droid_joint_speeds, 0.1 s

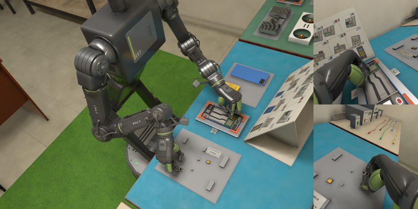R joints -2 18 -18 126 -25 -103 100, 400 -278 21, 40 7 -91, 18 -98 1, 9, tips 17 30 106, 18 64 106, 6 44 74, -10 40 66, -21 39 59. L joints 9 15 -36 113 -2 -52 42, 474 13 32, 32 -37 -87, -92 9 -38, 0, tips 21 -44 80, 17 -47 124, 6 -44 74, -10 -40 66, -22 -39 59. Torso joints 465. Base. Camera 750 -620 1010, -47 43 -77, 81 56 -18

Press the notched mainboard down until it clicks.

[0.00, 0.00, 0.00, -0.01, 0.01, 0.00, 0.00, 0.89, 0.000, 0.000, 0.000, 0.000, 0.000, 0.000, 0.000, 0.000, 0.000, 0.000, 0.000, 0.000, 0.000, 0.000, 0.000, -0.06, -0.02, -0.01, -0.08, -0.06, 0.12, 0.01, 1.00, 0.000, 0.000, 0.000, 0.000, 0.000, 0.000, 0.000, 0.000, 0.000, 0.000, 0.000, 0.000, 0.000, 0.000, 0.000, 0.000, 0.000, 0.000, 0.00]
